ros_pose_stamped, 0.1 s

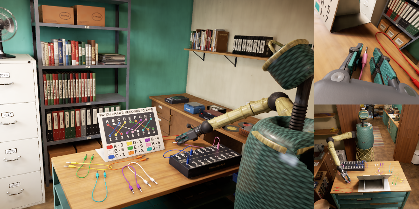R 988 -175 851, 58 57 -58, 70 -71 0, 31. Camera -450 802 1575, 85 -46 -26, -46 -88 5
pose: {position: {x: 0.9884, y: -0.1754, z: 0.8510}, orientation: {x: -0.822, y: -0.337, z: -0.424, w: 0.175}}
gripper: {position: 0.0307}

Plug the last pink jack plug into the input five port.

pose: {position: {x: 0.9880, y: -0.1746, z: 0.8505}, orientation: {x: -0.822, y: -0.337, z: -0.424, w: 0.176}}
gripper: {position: 0.0000}
